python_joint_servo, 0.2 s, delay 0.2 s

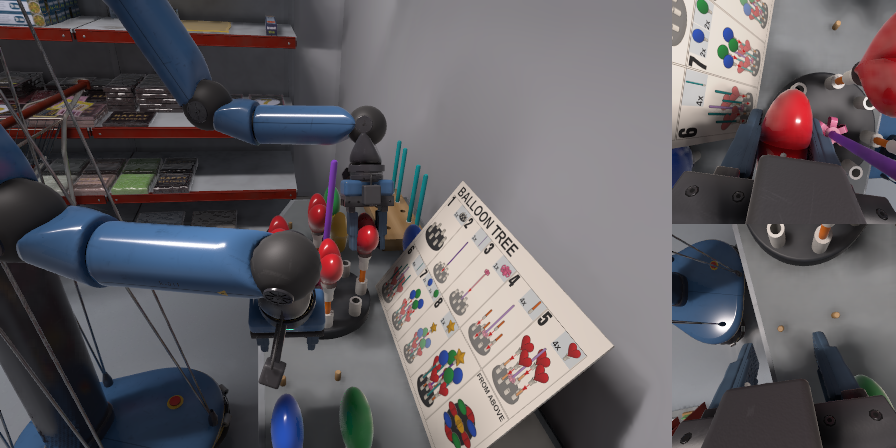R joints 1 18 78 22 -102 -103, 525 -140 141, -10 38 -92, 97 26 0, 58. L joints -2 25 71 23 -87 -69, 614 111 164, 13 -40 -91, -95 -32 0, 44. Torso joints 838. Base. Camera 644 -562 622, -12 84 -53, 98 17 6
right.servo_j([0.016, 0.321, 1.356, 0.391, -1.776, -1.790])
right.gripper.move(0.058)
left.servo_j([-0.029, 0.436, 1.239, 0.409, -1.523, -1.198])
left.gripper.move(0.044)
torso.move(0.838)
base.move(0.000, 0.000, 0.000)

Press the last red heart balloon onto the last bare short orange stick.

right.servo_j([0.015, 0.335, 1.331, 0.390, -1.770, -1.791])
left.servo_j([-0.027, 0.445, 1.176, 0.408, -1.473, -1.220])
left.gripper.move(0.037)
torso.move(0.837)
